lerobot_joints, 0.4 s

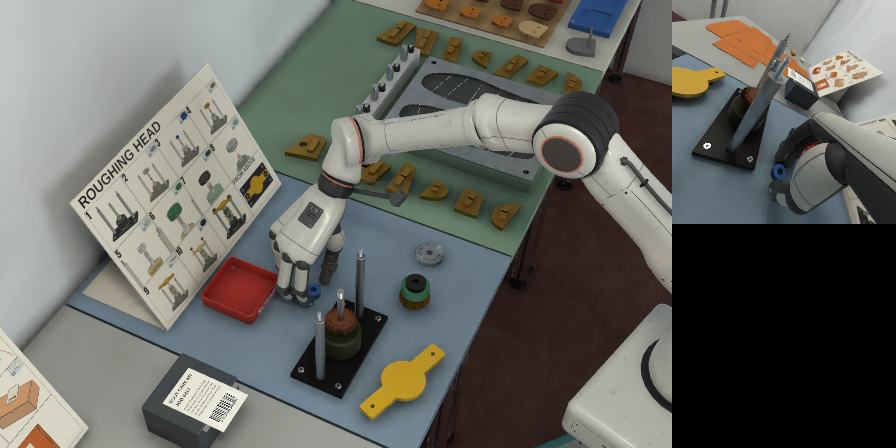R joints -11 47 76 25 69 -123, 677 261 24, 0 0 -100, -2 100 0, 35, tips 21 39 176, 34 94 178, 9 95 178, -14 57 93, -30 56 84. Torso joints 472. Base. Camera -92 1006 1350, 47 -49 -73, -72 -69 0
{"j1.pos": -11.1, "j2.pos": 47.0, "j3.pos": 75.7, "j4.pos": 25.3, "j5.pos": 69.0, "j6.pos": -123.0, "grip.pos": 25, "thumb_x.pos": 21.4, "thumb_y.pos": 38.7, "thumb_z.pos": 176.3, "index_x.pos": 34.1, "index_y.pos": 94.4, "index_z.pos": 177.9, "middle_x.pos": 8.7, "middle_y.pos": 95.1, "middle_z.pos": 178.4, "ring_x.pos": -13.8, "ring_y.pos": 56.9, "ring_z.pos": 93.3, "little_x.pos": -30.3, "little_y.pos": 55.8, "little_z.pos": 84.4, "t1.pos": 472.5, "forward.pos": 0.0, "left.pos": 0.0, "turn_left.pos": 0.0}

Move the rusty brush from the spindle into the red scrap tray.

{"j1.pos": -11.3, "j2.pos": 41.4, "j3.pos": 74.9, "j4.pos": 21.1, "j5.pos": 74.2, "j6.pos": -119.3, "grip.pos": 26, "thumb_x.pos": 20.8, "thumb_y.pos": 38.2, "thumb_z.pos": 176.3, "index_x.pos": 34.1, "index_y.pos": 94.4, "index_z.pos": 177.9, "middle_x.pos": 8.6, "middle_y.pos": 95.1, "middle_z.pos": 178.4, "ring_x.pos": -13.9, "ring_y.pos": 56.9, "ring_z.pos": 93.2, "little_x.pos": -29.9, "little_y.pos": 55.8, "little_z.pos": 84.4, "t1.pos": 472.5, "forward.pos": -0.1, "left.pos": 0.0, "turn_left.pos": 0.0}
